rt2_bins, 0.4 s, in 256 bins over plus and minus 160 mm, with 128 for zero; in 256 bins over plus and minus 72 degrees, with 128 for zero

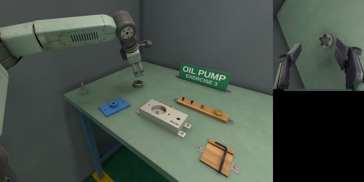R 842 -101 127, 59 -10 -80, -77 -37 -52, 75. Camera 221 -183 373, 85 12 -52, 13 -99 -1

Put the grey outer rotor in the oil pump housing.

0 129 127 108 127 125 129 95
